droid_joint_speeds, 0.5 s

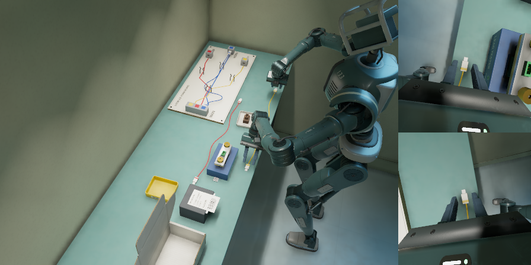R joints 66 46 -90 109 -124 104 153, 403 -272 849, 2 -45 -89, -100 -4 0, 33. L joints 75 52 -103 113 -120 96 157, 386 310 850, 0 45 -89, 100 3 1, 33. Torso joints 417. Base. Camera 207 1344 2106, 26 -64 -72, -92 -38 0

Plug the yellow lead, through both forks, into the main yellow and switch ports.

[-0.01, -0.01, -0.01, -0.02, -0.01, -0.02, 0.00, 0.70, -0.01, -0.02, -0.01, -0.03, -0.01, -0.01, 0.00, 0.70, 0.000, 0.000, 0.000, 0.000]
